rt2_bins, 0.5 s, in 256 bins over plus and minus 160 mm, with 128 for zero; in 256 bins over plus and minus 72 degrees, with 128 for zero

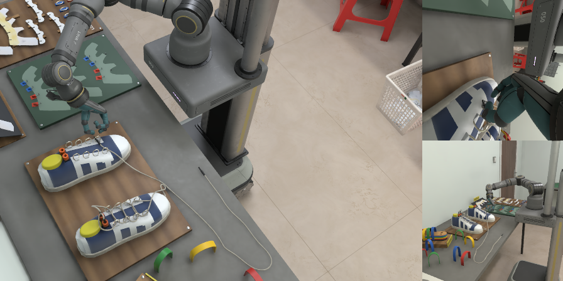R 449 107 889, 29 64 -71, -93 1 -37, 5, tips 15 27 91, 15 52 92, 5 36 62. Base. Camera 723 892 2103, -38 -41 -83, -82 57 9

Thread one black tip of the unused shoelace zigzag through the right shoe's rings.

0 134 134 117 124 129 138 240 128 128 128 128 128 128 128 128 128 128 128 128
